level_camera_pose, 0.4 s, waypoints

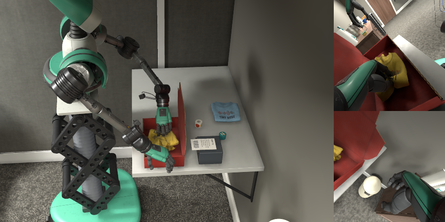R -29 1222 1213, 0 100 0, 100 0 9, 50, tips 15 14 125, 21 79 125, 4 79 125, -13 80 121, -28 82 109. L -32 1347 1572, 0 100 0, -6 0 100, 0, tips 15 -44 124, 24 -57 126, 3 -52 127, -13 -47 121, -27 -49 110. Base. Camera 1381, 0 61 79, 100 0 0
R493805553500600500600500509050t500500500i500500500m500500500r500500500l500500500 L492837643500600500494500600000t500500500i500500500m500500500r500500500l500500500 B500500500

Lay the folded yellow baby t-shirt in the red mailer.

L492838643500600500494500600000t506463478i496520490m503514493r501500500
